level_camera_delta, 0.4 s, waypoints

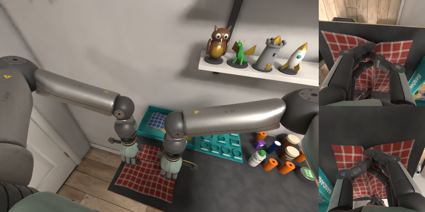R 47 615 233, -1 100 -3, -31 -3 -95, 0, tips 0 -9 143, 23 -5 143, 0 6 147, -23 -6 143. L -119 615 293, 0 100 -2, 31 2 95, 0, tips 0 3 142, 23 -1 143, 0 -12 147, -23 -1 144. Base. Camera 650, 0 69 72, 100 0 0

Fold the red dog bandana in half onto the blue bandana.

R499495500500500500501t500511495i500500500m500489495r500500500 L501495499501500500500t500493496i500501500m500513495r500501500 B500500500
